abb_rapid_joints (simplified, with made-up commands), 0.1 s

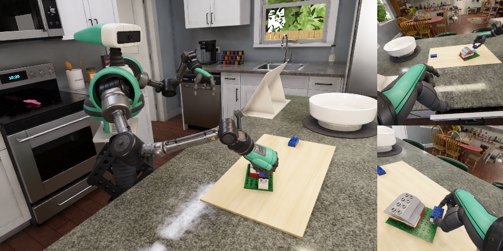R joints 16 59 12 78 69 -66 14, 520 -547 1002, 16 37 -91, 91 -40 0, 13, tips 15 28 124, 16 67 125, 7 44 63, -10 42 56, -22 42 51. L joints 60 28 -41 118 65 -84 52, 419 -39 1147, -21 -44 -87, -90 44 -1, 51, tips 15 -2 124, 15 -92 125, 6 -43 74, -10 -40 66, -21 -39 60. Torso joints 313. Base. Camera 212 -1261 1468, 9 93 -36, 99 -12 -7
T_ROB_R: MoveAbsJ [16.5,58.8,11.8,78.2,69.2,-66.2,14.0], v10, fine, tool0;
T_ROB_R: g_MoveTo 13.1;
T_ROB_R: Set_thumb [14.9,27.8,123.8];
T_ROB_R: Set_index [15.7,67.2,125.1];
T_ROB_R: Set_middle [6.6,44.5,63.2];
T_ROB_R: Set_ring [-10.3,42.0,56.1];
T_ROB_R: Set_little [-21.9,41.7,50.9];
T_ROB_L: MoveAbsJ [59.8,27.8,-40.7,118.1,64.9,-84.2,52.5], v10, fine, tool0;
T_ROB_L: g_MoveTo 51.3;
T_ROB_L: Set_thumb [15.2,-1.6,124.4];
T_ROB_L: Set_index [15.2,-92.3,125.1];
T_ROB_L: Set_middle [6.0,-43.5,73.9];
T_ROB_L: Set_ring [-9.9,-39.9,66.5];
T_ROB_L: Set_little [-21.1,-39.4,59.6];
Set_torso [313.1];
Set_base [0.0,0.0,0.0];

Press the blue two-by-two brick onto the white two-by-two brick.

T_ROB_R: MoveAbsJ [15.6,58.0,11.9,77.8,68.7,-65.0,13.4], v100, fine, tool0;
T_ROB_R: g_MoveTo 0.0;
T_ROB_R: Set_thumb [20.2,68.8,103.8];
T_ROB_R: Set_index [22.7,26.2,103.1];
T_ROB_R: Set_ring [-10.5,42.2,55.9];
T_ROB_R: Set_little [-21.4,41.6,50.8];
T_ROB_L: g_MoveTo 51.0;
T_ROB_L: Set_thumb [15.2,-1.9,124.4];
T_ROB_L: Set_index [14.9,-91.4,124.7];
T_ROB_L: Set_middle [6.0,-43.9,73.1];
T_ROB_L: Set_ring [-9.9,-40.5,67.1];
T_ROB_L: Set_little [-20.9,-39.5,59.6];
Set_base [0.1,0.1,0.0];
